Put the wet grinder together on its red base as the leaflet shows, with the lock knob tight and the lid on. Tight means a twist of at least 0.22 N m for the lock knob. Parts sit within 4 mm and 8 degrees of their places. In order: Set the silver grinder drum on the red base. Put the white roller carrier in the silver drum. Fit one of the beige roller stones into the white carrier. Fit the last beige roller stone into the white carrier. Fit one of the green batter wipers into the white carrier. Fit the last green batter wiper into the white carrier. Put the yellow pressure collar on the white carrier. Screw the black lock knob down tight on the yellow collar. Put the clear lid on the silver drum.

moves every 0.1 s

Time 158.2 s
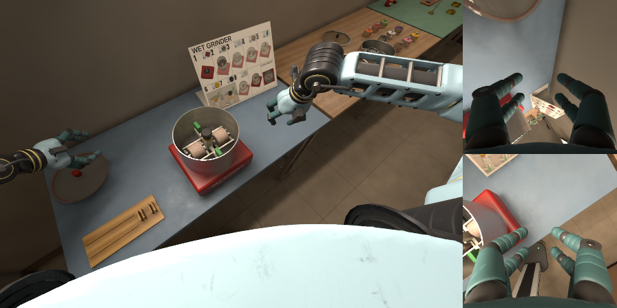C562 R533609340494595529600505504034t518475631i519525631m481525631r481475631e605553290 L374628322515568571450443565051t518534631i519466631m481466631r481534631e368555214

L469521495499466480500
L468522495498466480500
L468522495497466480500
L467522495496466481500
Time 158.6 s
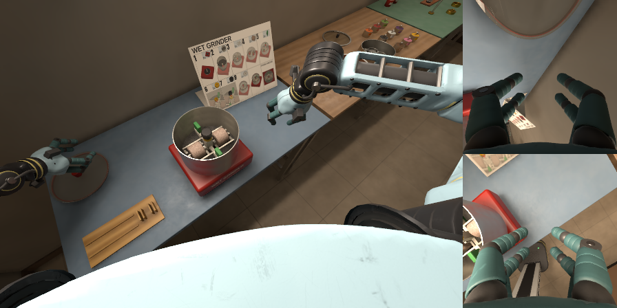C562 R533609340494595529600505504034t518475631i519525631m481525631r481475631e605553290 L363635321503568573418459541051t518534631i519466631m481466631r481534631e367556216

L467522495494465482500
L467521495492466483500
L467520496489466483500
L467518496487466484500e499505521
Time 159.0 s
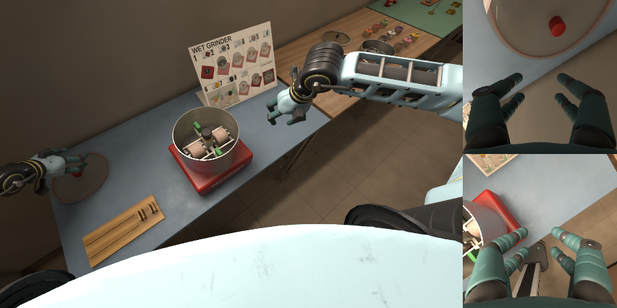C562 R533609340494595529600505504034t518475631i519525631m481525631r481475631e605553290 L352642319491575565403480510051t518534631i519466631m481466631r481534631e367558220

L468518496485467484500e500506525
L469517497484468485500e501505530
L472517497484470486500
L475515498484473488500
